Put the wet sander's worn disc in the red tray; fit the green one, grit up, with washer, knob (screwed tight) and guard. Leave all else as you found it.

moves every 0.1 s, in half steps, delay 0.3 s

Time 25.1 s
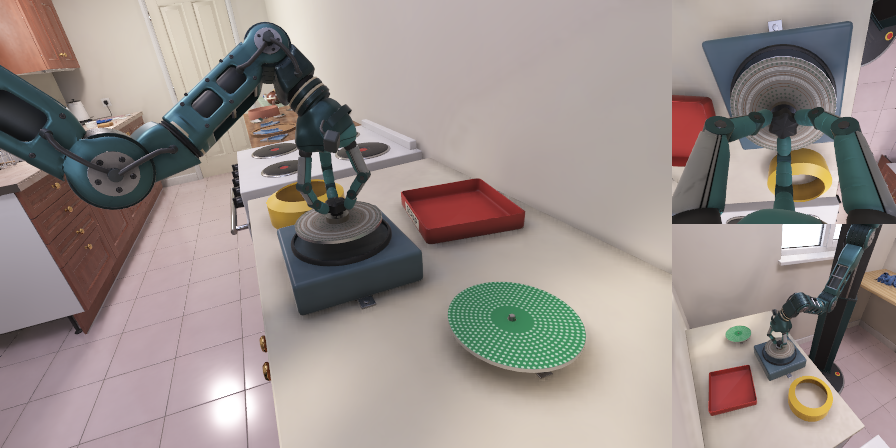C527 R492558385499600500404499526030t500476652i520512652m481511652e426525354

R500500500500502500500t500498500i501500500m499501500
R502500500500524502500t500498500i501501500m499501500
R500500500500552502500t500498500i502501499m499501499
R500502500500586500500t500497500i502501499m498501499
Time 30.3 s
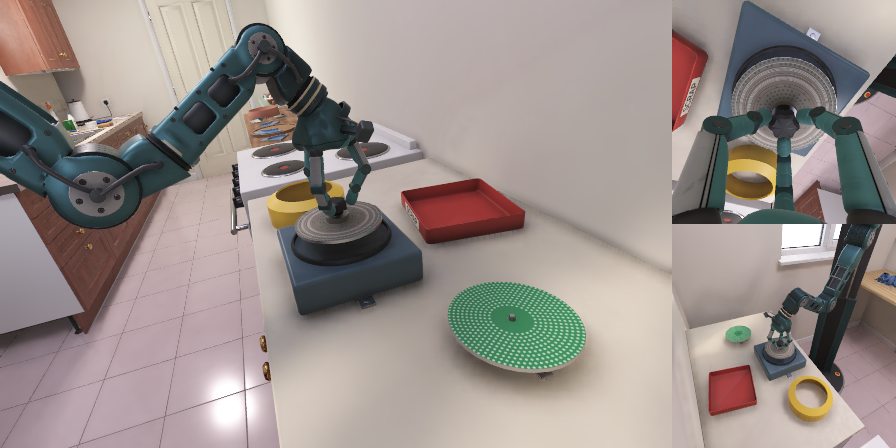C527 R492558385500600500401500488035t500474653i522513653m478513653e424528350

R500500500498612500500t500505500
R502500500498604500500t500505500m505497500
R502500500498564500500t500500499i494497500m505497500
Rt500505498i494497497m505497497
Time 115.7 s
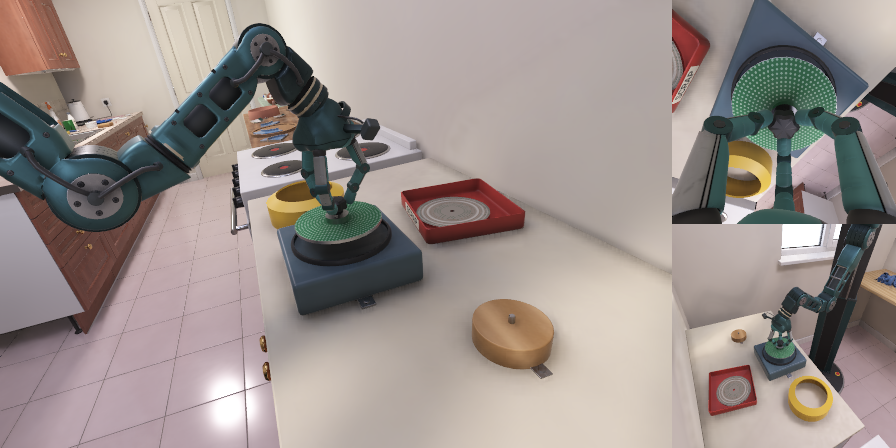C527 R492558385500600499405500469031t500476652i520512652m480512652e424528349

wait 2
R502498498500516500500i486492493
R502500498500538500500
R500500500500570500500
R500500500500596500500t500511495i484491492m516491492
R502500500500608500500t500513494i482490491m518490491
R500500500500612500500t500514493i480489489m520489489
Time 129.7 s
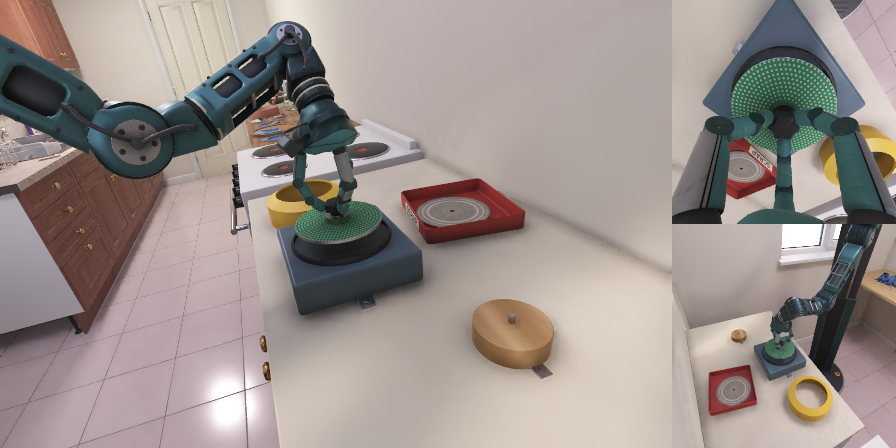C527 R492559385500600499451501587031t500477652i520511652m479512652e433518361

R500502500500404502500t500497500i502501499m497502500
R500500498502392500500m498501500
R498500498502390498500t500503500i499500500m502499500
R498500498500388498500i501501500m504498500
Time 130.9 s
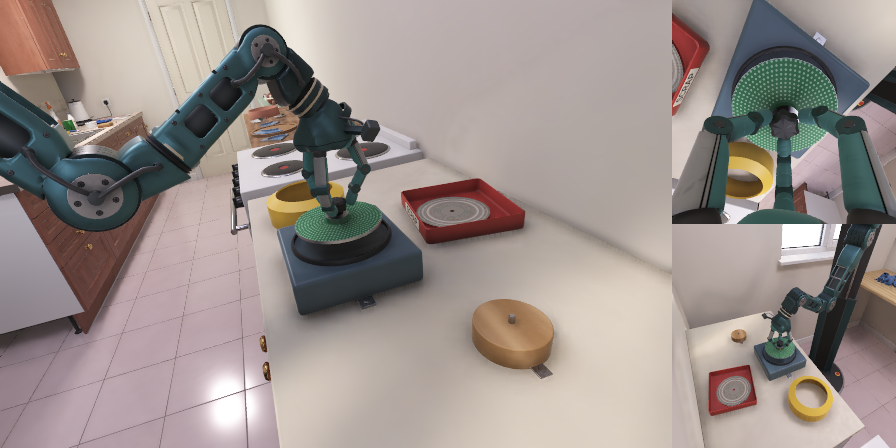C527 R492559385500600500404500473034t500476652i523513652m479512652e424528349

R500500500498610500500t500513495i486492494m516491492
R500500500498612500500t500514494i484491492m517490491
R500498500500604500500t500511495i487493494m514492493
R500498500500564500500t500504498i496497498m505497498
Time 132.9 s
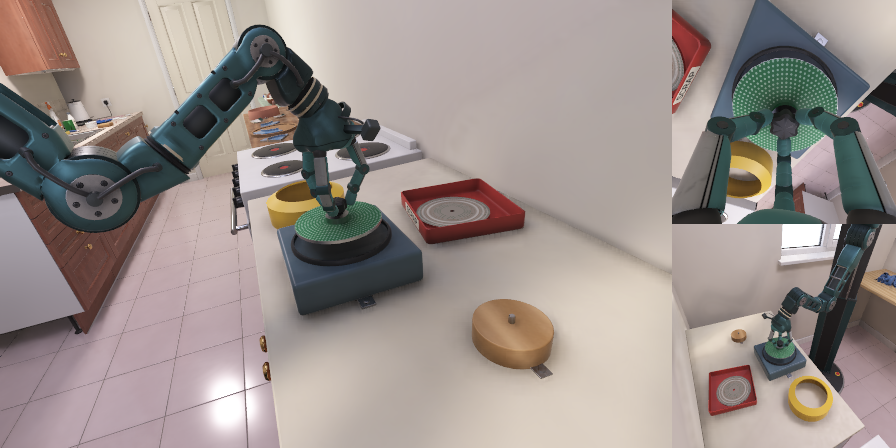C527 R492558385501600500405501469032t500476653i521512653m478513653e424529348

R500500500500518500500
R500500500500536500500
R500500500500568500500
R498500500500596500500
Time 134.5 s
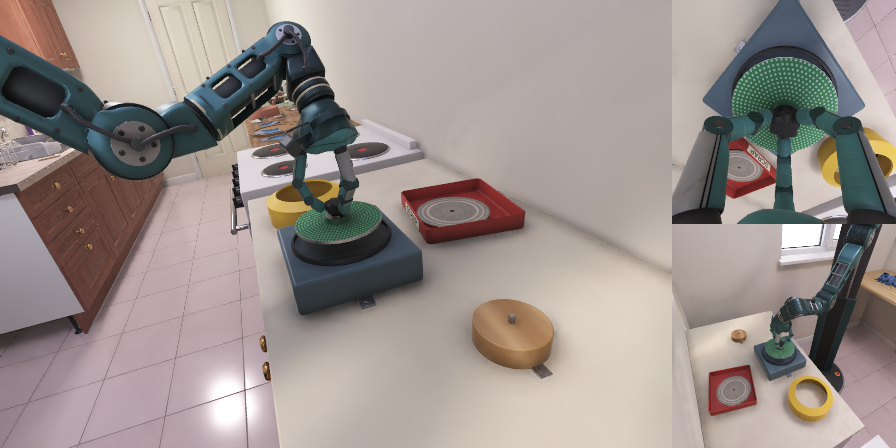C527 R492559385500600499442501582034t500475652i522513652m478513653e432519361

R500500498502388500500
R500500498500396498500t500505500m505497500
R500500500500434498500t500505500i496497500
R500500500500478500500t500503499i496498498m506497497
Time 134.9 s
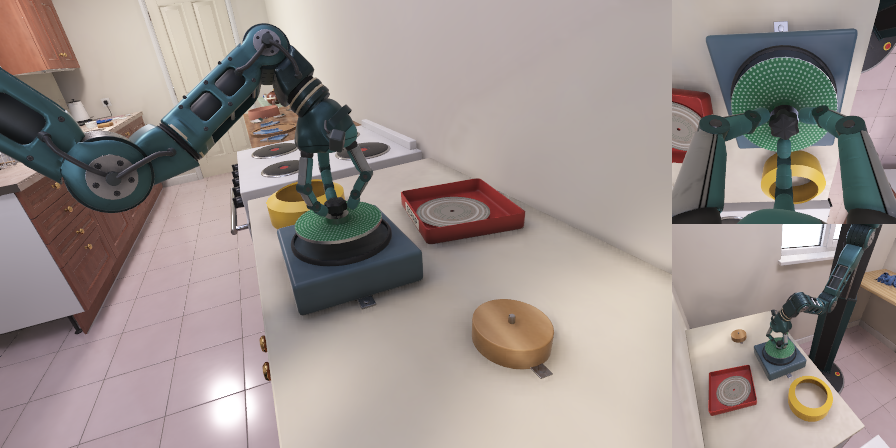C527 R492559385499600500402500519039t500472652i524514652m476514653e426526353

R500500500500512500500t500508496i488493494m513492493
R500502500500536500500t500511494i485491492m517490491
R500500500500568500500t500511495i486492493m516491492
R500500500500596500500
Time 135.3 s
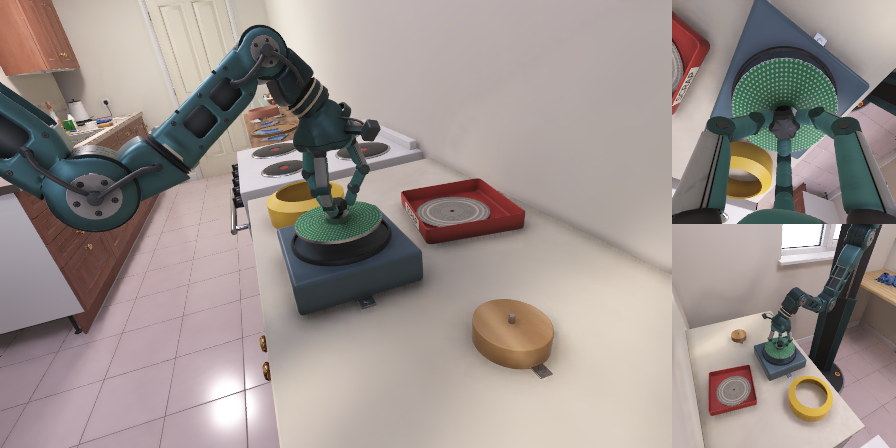C527 R493559385501600499405500469032t500476653i521512653m478513654e424528349

R500500500500610500500i486492493m516491492
R500500500500612500500t500513495i484491492m518489491
R500500500500612500500t500514494i482490491m520488490
R502498500498602500500t500512495i485492493m516491492
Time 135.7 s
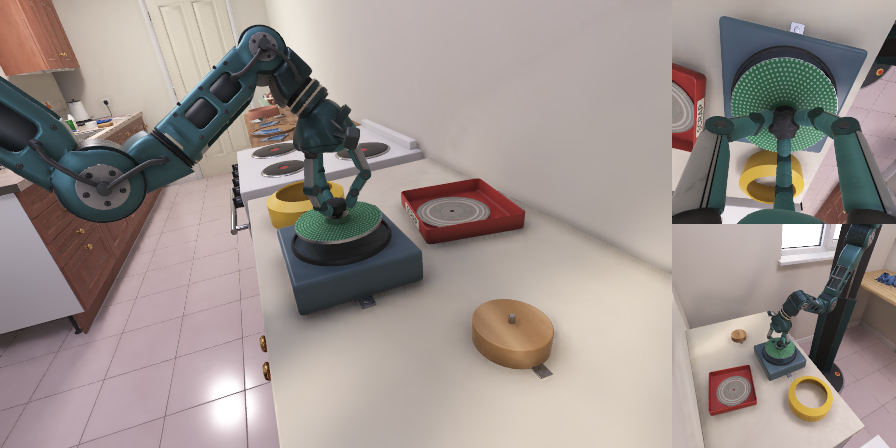C527 R492559385500600500401500516030t500477652i520511652m479512652e425527353

R502498500498564500500t500504499i495497498m506497498
R502498500500520500500t500499500i501500500m499500500
R502498500500488500500t500498500i501501500m499501500
R500500500500466500500t500498500i501501500m498501500
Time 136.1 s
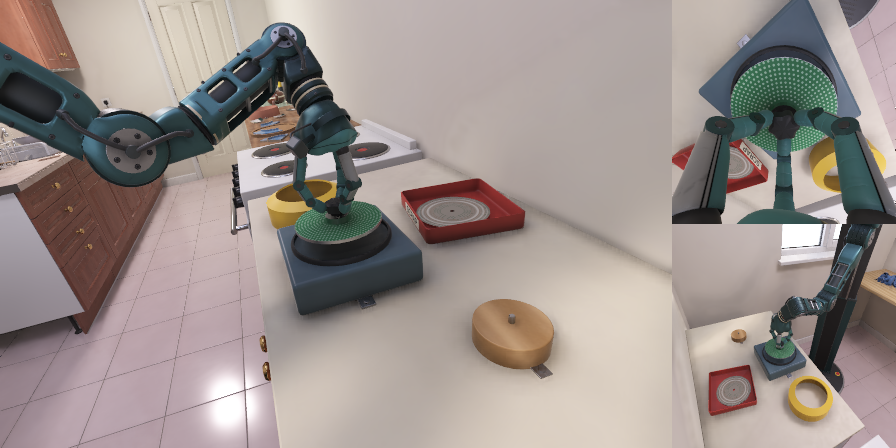C527 R492559385500600500444500583030t500477652i520511652m480512652e432519361

R500500500500432500500t500498500i501501500m498501500
R500502500502404500500t500497500i502501500m497502500
R500500500500392500500
R498500498500388500500t500503500i498499500m503498500
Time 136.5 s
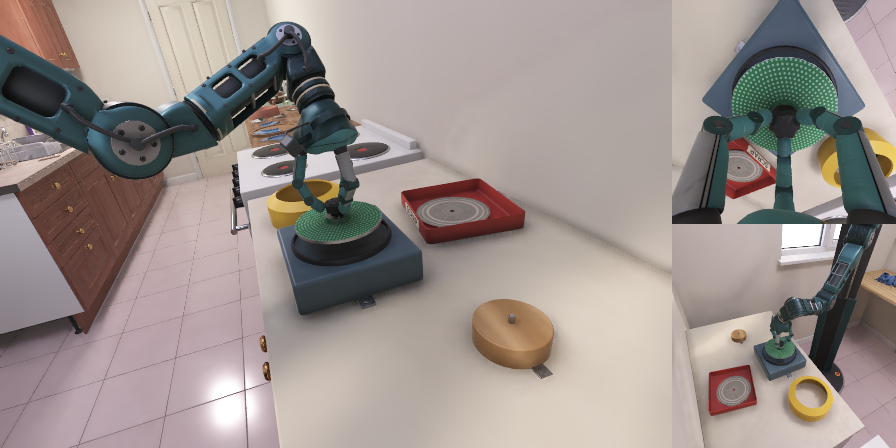C527 R492559385500600499442501582035t500475652i522513652m478513653e432519361

R498500498500388500500i496498500m505497500
R500500498502396500500t500504500
R502500500502434498500t500499500i496498500m502499500
R500500500500478498500t500504499i496497498m506497498
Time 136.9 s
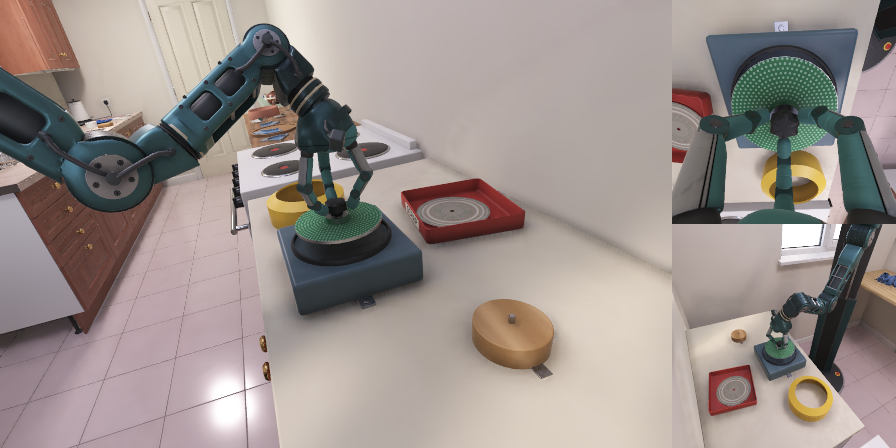C527 R492559385500600499404500529039t500472652i524514652m475514653e426526353

R500500500500512500500t500510496i488493494m514492493
R500502500500536502500t500516494i481489490m521488489
R500500500500568500500t500516493i480488489m521488488
R500500500500596500500
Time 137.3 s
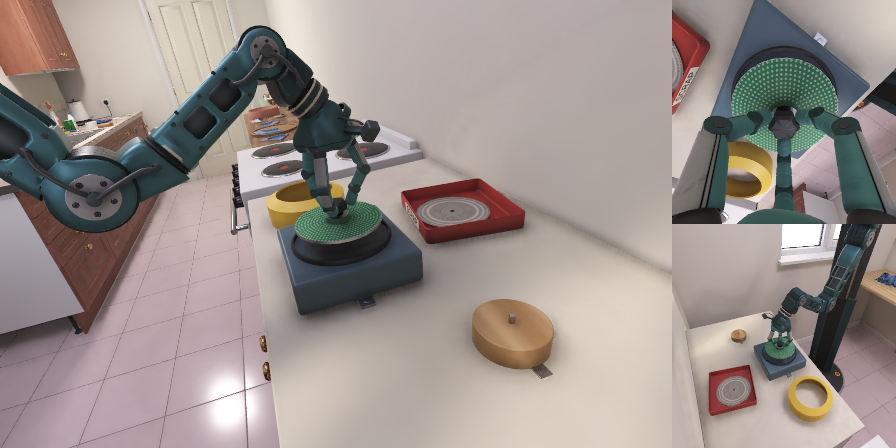C527 R492559385501600500405501469033t500475652i521512653m478513653e424529348

R500500500500610500500
R500500500498612500500
R500500500498612500500
R502498500500604500500t500511495i485492492m516491492
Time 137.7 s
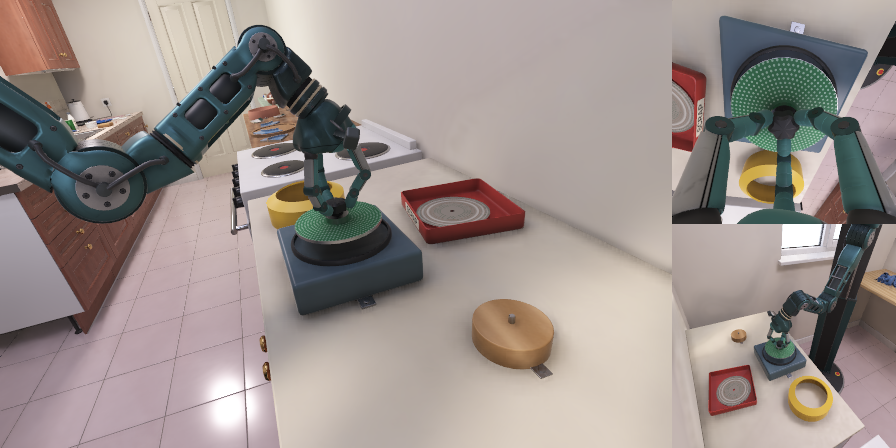C527 R492559385500600500401500516030t500477652i520511652m480512652e425527353

R502498500500564500500t500504499i495497498m505497498
R502498500500520500500t500499500i501500500m499500500
R500498500500488500500t500498500m499501500
R500500500500466500500t500498500i501501500m498501500
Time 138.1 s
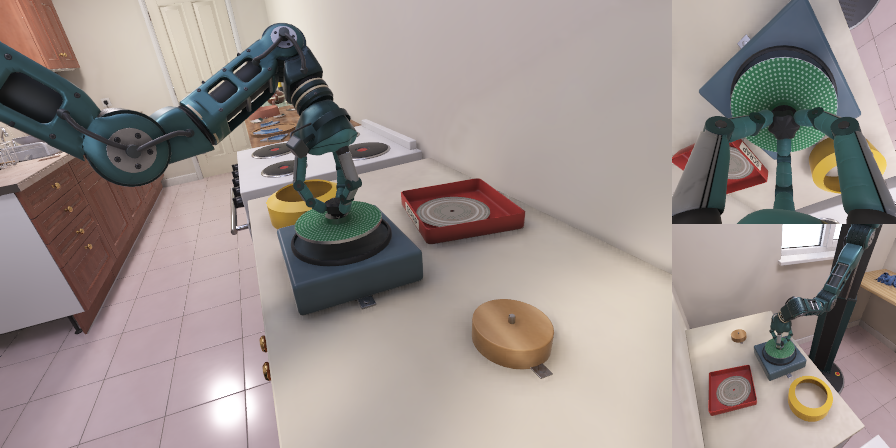C527 R492559385500600500437500578030t500477652i520511652m480512652e432519361

R500500502500432500500t500498500i501501500
R500502500500404500500t500497500i502501500m497502500
R500500498502392500500
R498500498502390500500t500503500i497499500m503498500
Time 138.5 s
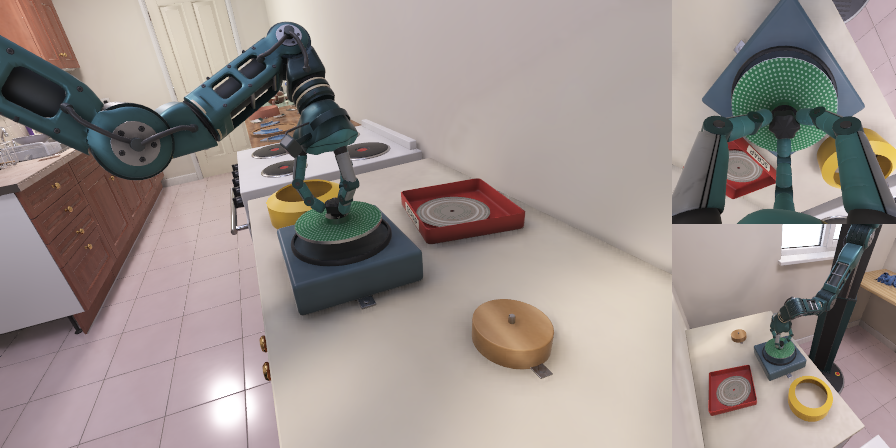C527 R492559385500600499442501582035t500475652i522513652m477513653e432519361

R500500498500388500500i496498500
R500500498500396498500t500504500i496497500
R500500500500436498500t500499500i495497500m502499500
R500500500500476500500t500505498i493496497m508495497
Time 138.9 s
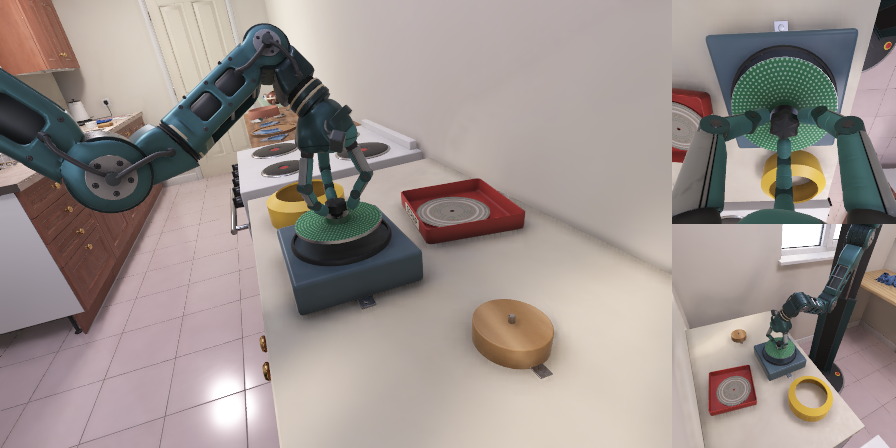C527 R492559385500600500402500519038t500473652i523514652m476514653e426526353

Rt500512495i486492492m515491492
Ri486492492
Rm514492493
Rt500510496
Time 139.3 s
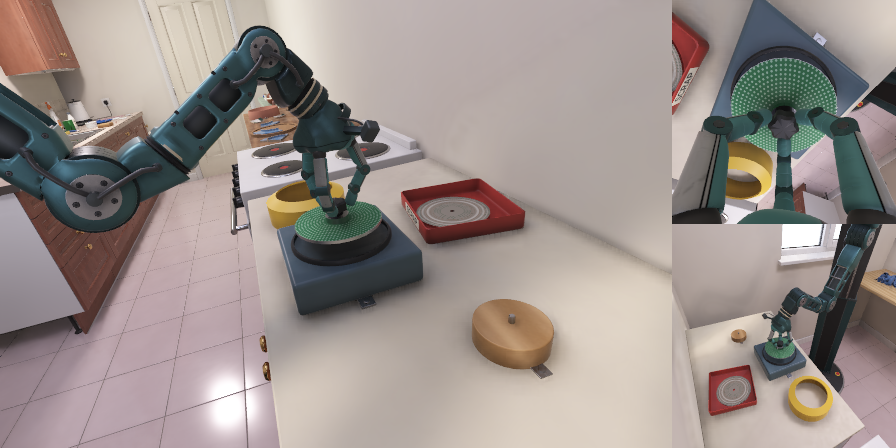C527 R492559385500600499405500469032t500475652i520512653m478512653e424529348

R500500500500502500500t500514494i482490490m518490490
R502500500500514500500t500518492i477487487m523487487
R502498500500534500500t500519491i477487486m524486486
R500498500500560500500t500520491i475486485m525486485
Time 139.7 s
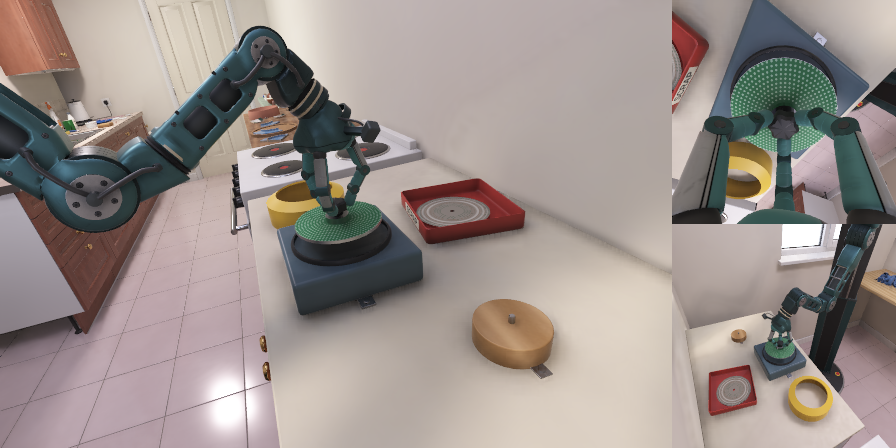C527 R492559385500600499405500469030t500477652i520511652m480512652e424529348

R500500500500580500500t500521490i474485484m527485484
R500500500500590500500
R500498500500594500500
R502498500500594500500
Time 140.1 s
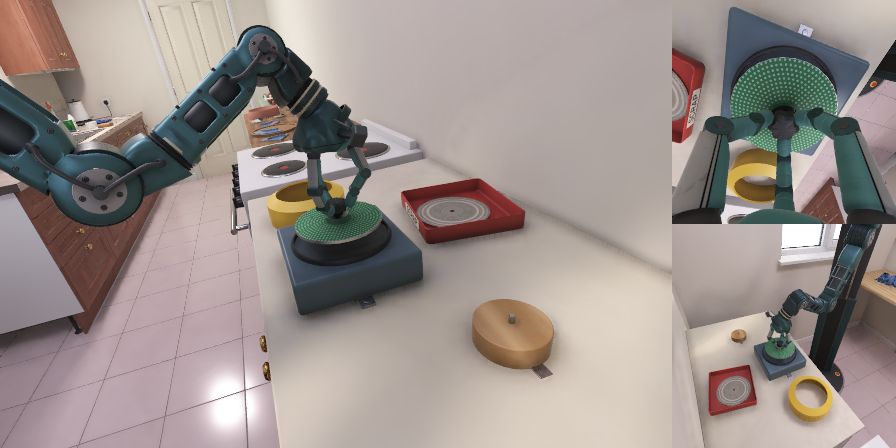C527 R492559385500600500400500501029t500477652i519511652m480512652e424528351

R502498500500590500500
R502498500500578500500
R502498500500564500500
R502498500500538500500
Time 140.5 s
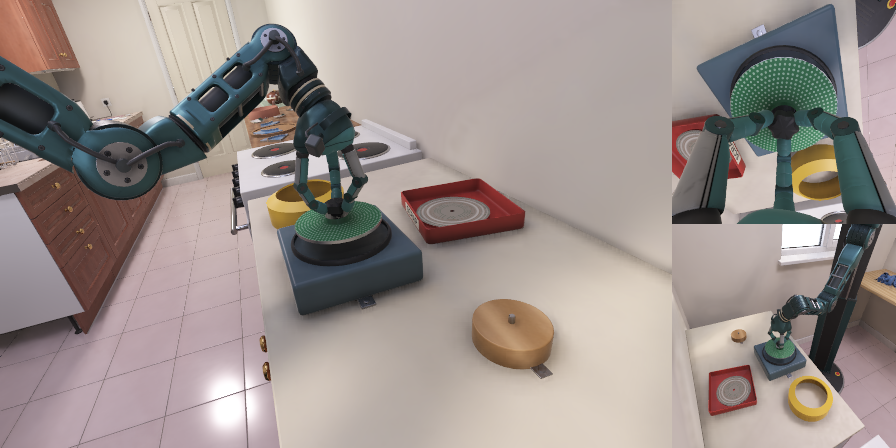C527 R492559385500600500423500564029t500477652i519511652m480511652e428523357

R502498500500514500500
hold
hold
Rt500511495i486492493m514492493
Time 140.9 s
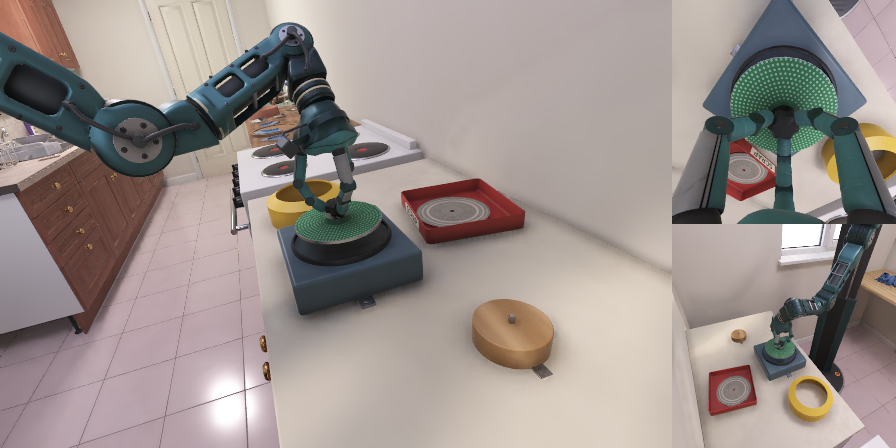C527 R492559385500600499452500588029t500477652i519511652m480511652e433518361

Rt500501500i499500500m501500500
R502498500500500500500t500499500i501500500m499500500
Rt500498500i501501500m499501500
Rt500498499i501500499m499501499
Rt500497499i501501499m498501499
Rt500493501i506504500m493504500
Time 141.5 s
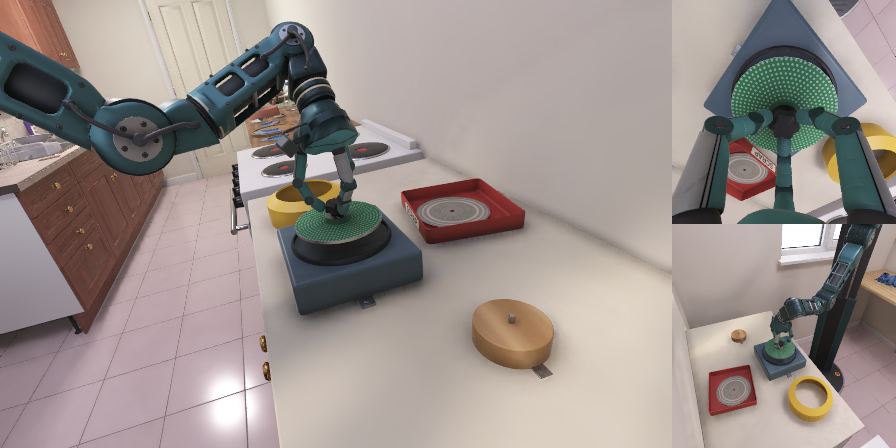C527 R492559385500600499452501588033t500476652i522512653m478512652e433517362

Ri508504500
R498502500t500495501i506503501
Ri502501500
hold
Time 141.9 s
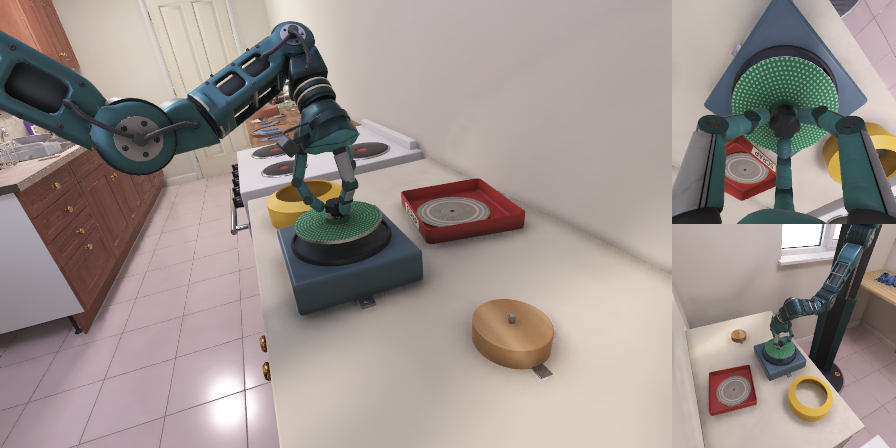C527 R493559385500600499452501588042t500470652i525515652m475515652e434517362

hold
Rt500503500i498499500m502499500
R500500500500496500500t500503499i496498499m503498499
R500500500500484500500t500510497i487493496m513493496
R500500500500468500500t500501500i499500500m501500500
R498500500500448500500t500506499i493496498m507496498
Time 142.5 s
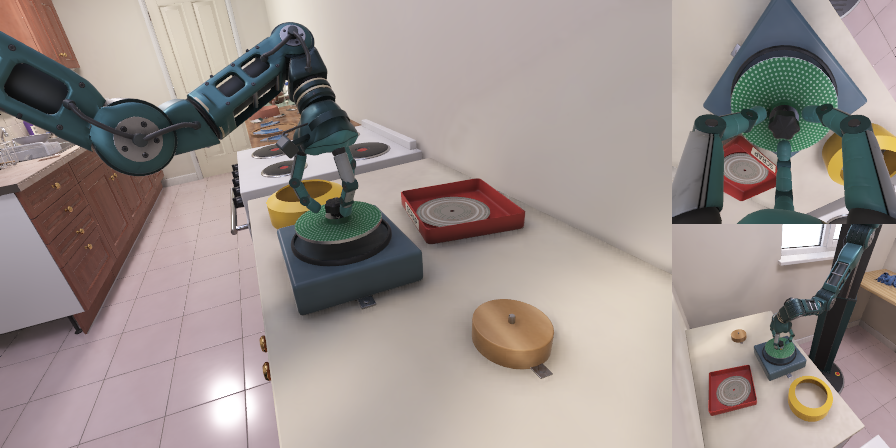C527 R492559385500600499452500588048t500469652i528516652m472516652e433517362

R498500500500430500500t500496502i504503502m496503502
R500500500500422500500
R500500498502420500500t500501500i499499500m501500500
R500500498502420500500t500512496i486492494m514492495
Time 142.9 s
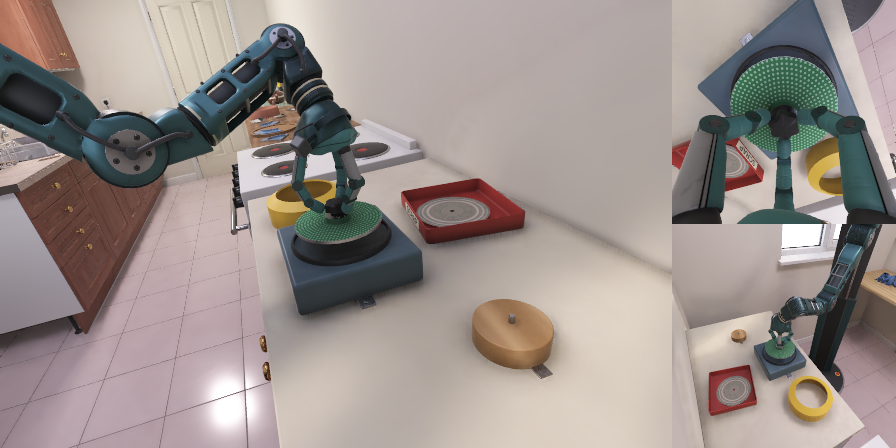C527 R492559385500600499428500569034t500474651i522513651m478513651e431520360

R500500498500426498500t500521491i475486487m524486487
R500500500500454498500t500498501i502501501m498501501
R500500500500482500500t500506498i492495497m508496497
Rt500514494i482490491m518490491
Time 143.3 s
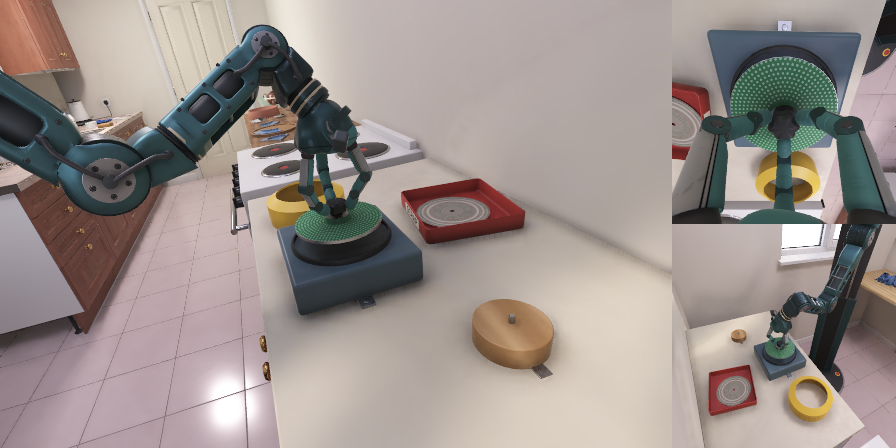C527 R492559385500600500401500517031t500476651i521512651m479512651e426526354

Rt500521490i475485485m525486485
Rm524486486
Ri476486486
R500500500500504500500t500519491
R500498500500516500500
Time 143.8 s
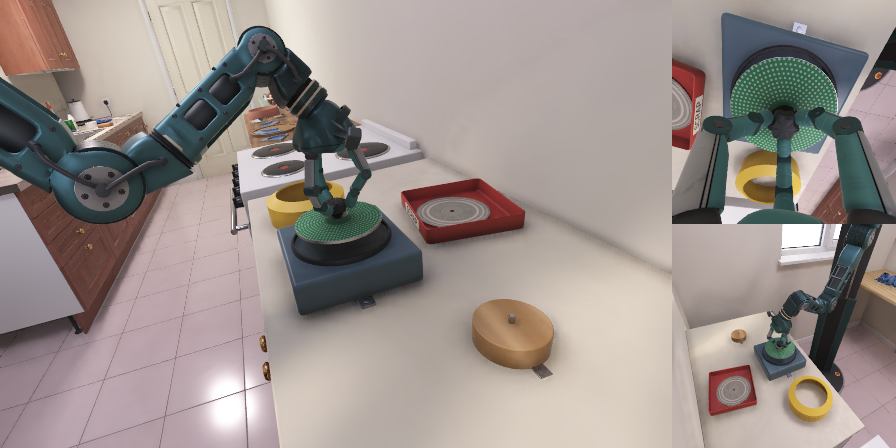C527 R492559385500600500400500503029t500477651i520511651m480511650e424527351

R500498500500530500500
R500500500500538500500
R500500500500540500500
R500500500500532500500
R500500500500522500500
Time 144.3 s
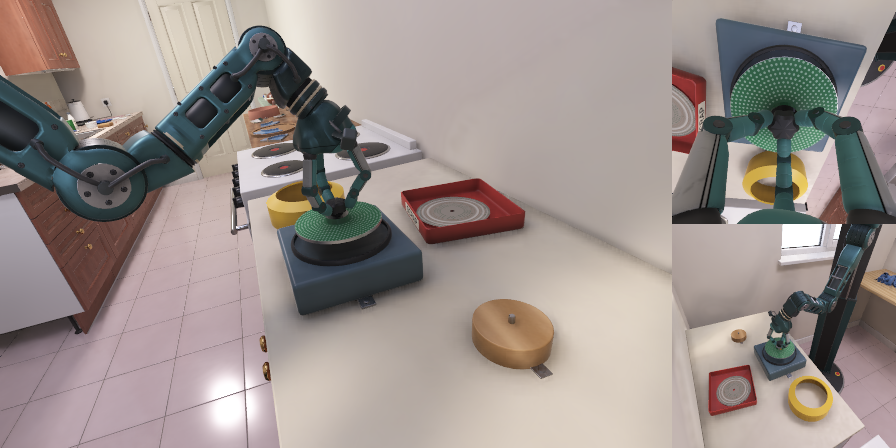C527 R492559385500600500401500513030t500476651i520511651m480511650e425527352

R500498500500518500500
R500498500500516500500
R502500500500516500500
R502500500500516500500
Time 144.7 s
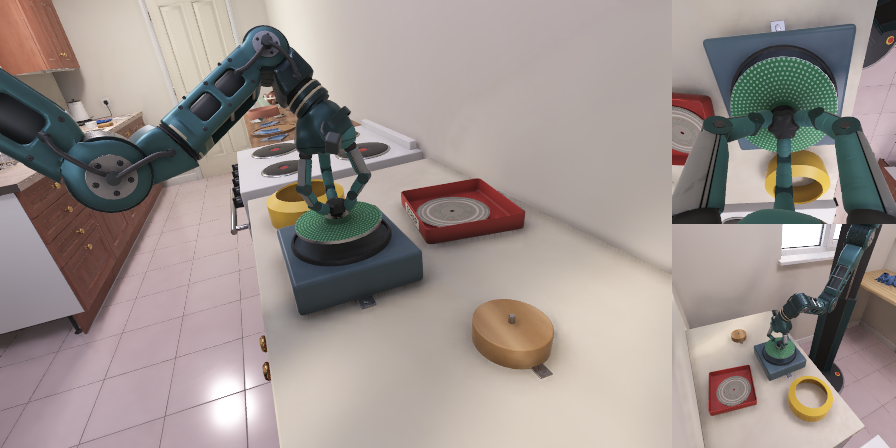C527 R492559385500600500406500535029t500477651i519511651m480511650e426525355

R500498500500518500500
R502500500500518500500
R502500500500516500500
R502498500500516500500
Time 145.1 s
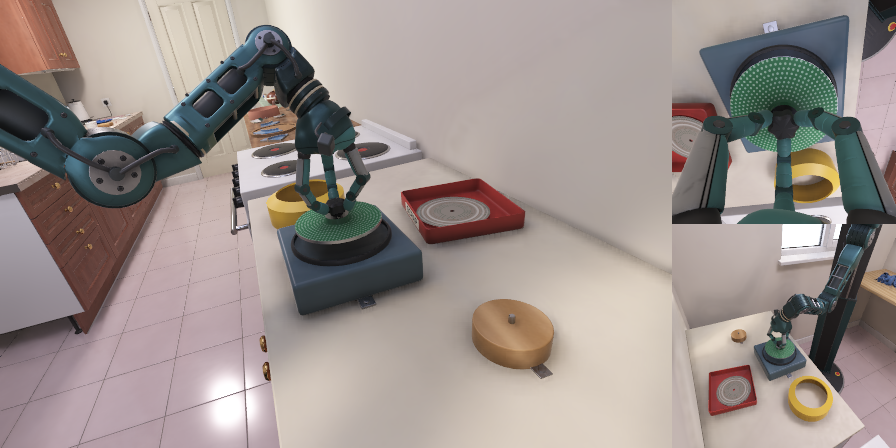C527 R492559385500600500410500544029t500477651i519511651m481511650e427524356

R502500500500518500500
R502500500500518500500
hold
hold
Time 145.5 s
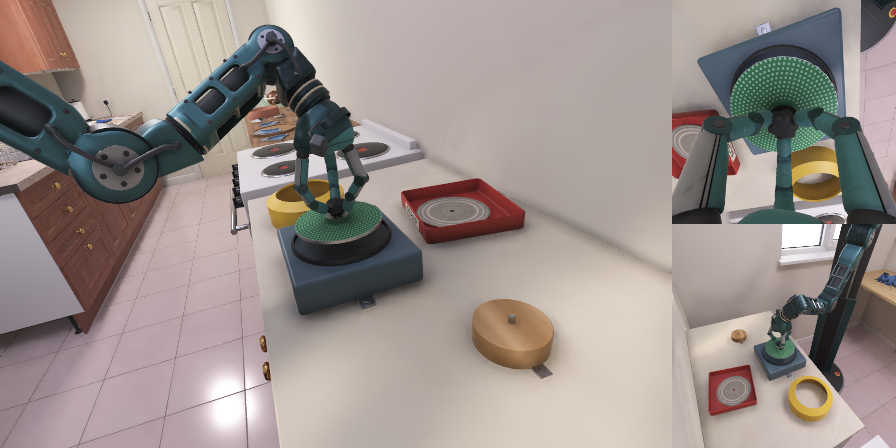C527 R492559385500600500415500553029t500477651i519511651m481511650e428523357

R500500500500500500500
hold
hold
hold
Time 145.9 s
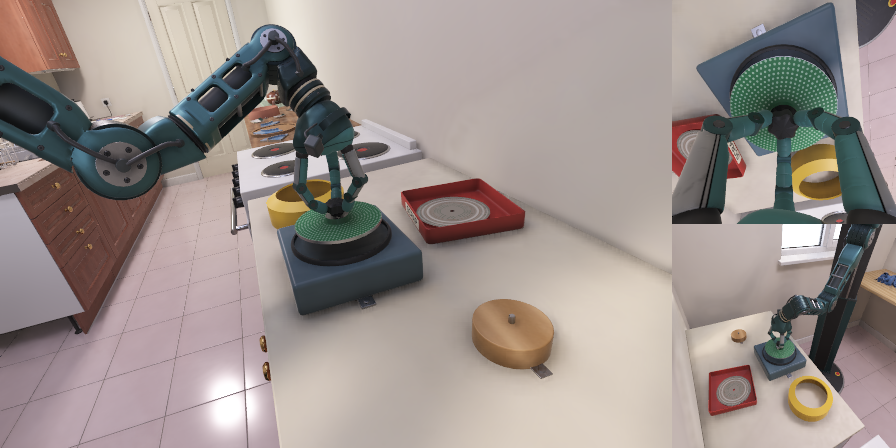C527 R492559385500600500419500558029t500476651i519511651m481511650e428523357

hold
Rt500515494i483489491m517490491
R502500500500502500500t500505498i494496497m506496497
Rt500499500i501500500m499500500
Rt500499500
Rt500498500i501501500m499501500
Rt500498500i501501500m498501500
Rt500494500i505503500m495503500
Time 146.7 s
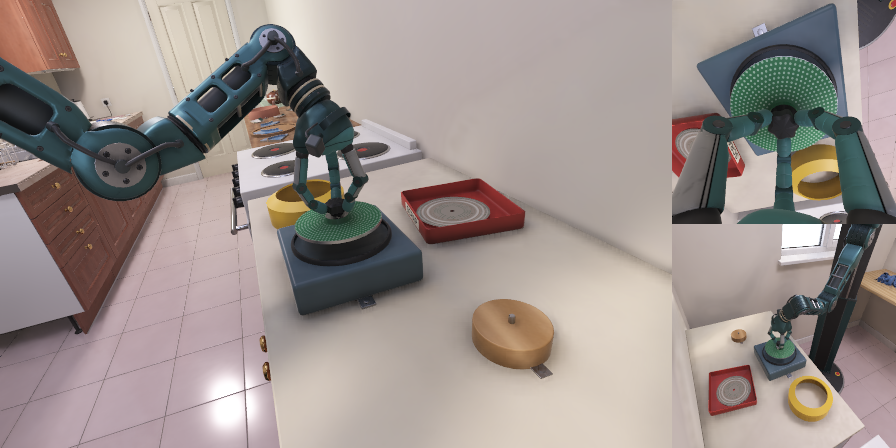C527 R492559385500600500418500557031t500475651i520512651m480512651e428523357

Ri507504501m493504501
Rt500495501
hold
R498492500t500494501i505503501m495503501
